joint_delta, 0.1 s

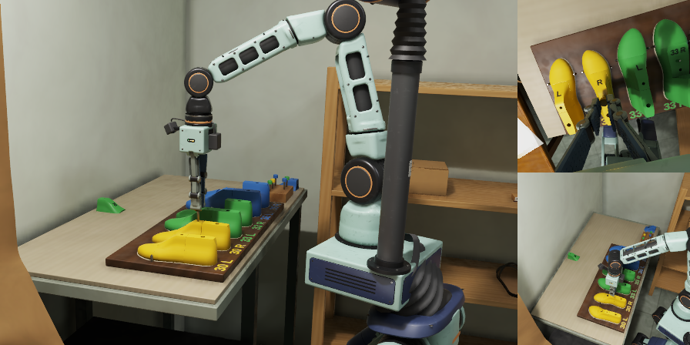R joints 9 11 43 112 -9 60 18, 380 202 144, 1 -1 -100, 35 -94 1, 14. Torso joints 243. Base. Camera -472 1195 507, 55 -81 -22, -82 -57 3

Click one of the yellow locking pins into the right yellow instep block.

R493513496512489479510486 B500500500
